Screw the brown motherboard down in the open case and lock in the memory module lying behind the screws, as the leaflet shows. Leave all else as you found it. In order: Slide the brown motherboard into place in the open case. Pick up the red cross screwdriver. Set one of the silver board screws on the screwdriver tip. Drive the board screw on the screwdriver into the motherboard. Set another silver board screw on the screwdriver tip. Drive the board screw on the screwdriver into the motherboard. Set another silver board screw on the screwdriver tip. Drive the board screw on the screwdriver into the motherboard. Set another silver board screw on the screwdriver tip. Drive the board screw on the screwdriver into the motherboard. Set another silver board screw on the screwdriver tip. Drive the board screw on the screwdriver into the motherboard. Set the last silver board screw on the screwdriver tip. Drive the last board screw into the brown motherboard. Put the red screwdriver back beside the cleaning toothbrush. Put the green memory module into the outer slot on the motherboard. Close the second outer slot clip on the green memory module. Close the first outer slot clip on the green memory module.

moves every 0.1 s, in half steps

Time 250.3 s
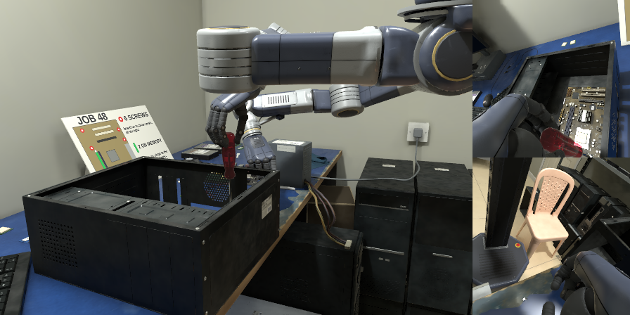C513 R525581505514599505529501404008t518531606i518564608m506544574r490541566l479539560e581523524 L497541463501600509593496535024t515472624i522432625m504433625r487438621l472436609e501495394

R520528488494438512500 L504514500499426497500t505470489e513436561
R520528488491438509500 L504512500499428497500e519440559
R519526490491440509500 L504510502498428495500e522446557
R516524490491446509500 L502510501498428495500e524452553
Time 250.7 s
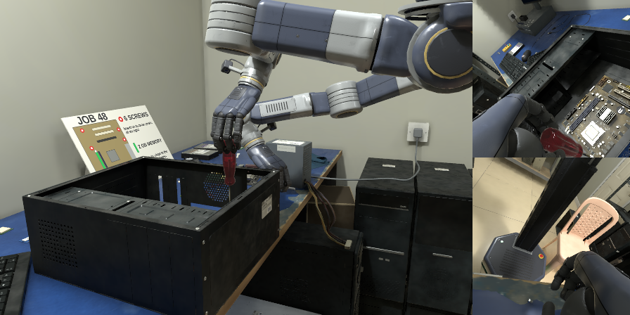C513 R528587503504600503569500428008t518531606i518564608m506544574r490541566l479539560e579524521 L497545463498600507560495580024t516472624i522432625m504434625r487438621l472436609e505482406

R515520492492456507500 L502510501499432497500e525460547
R510510494495474504500 L502504501500458500500e517480529
Lt504471489
hold
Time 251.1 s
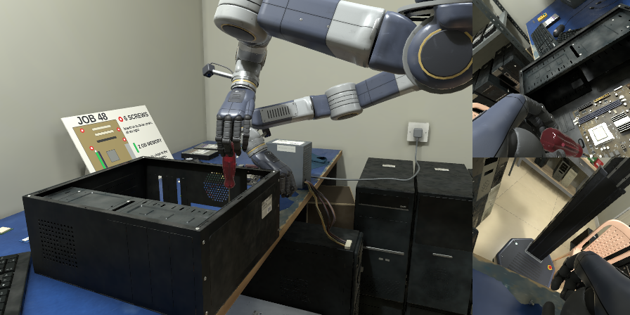C513 R530590502500600500583500445008t518531606i518564608m506544574r490541566l479539560e579525520 L497546464497600506531495595024t516472624i522433625m504434625r487438621l472436609e509476413

hold
L504518500499500497500e503502511
L506534505500500496500e505502516
L505534507e503508515
